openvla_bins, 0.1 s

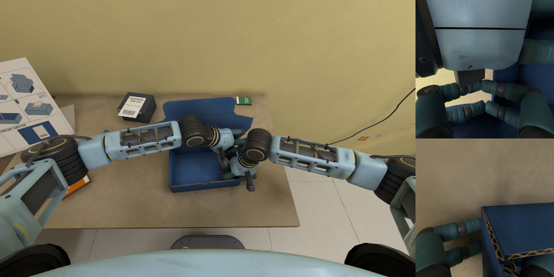R 101 141 638, -14 56 82, -98 1 -18, 5, tips 19 -9 106, 19 12 106, -19 11 107, -19 -9 106. L 108 25 617, 68 20 70, -70 45 55, 0, tips 19 2 105, 19 -9 109, -19 -5 108, -19 7 108. Base. Head 0 56. Camera 602, 0 -56 -83

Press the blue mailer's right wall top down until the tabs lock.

128 128 128 128 128 128 0 128 128 128 128 128 128 128 128 128 128 128 128 127 129 130 128 128 128 0 128 127 126 128 130 124 128 130 125 128 126 124 128 128 128 128 128
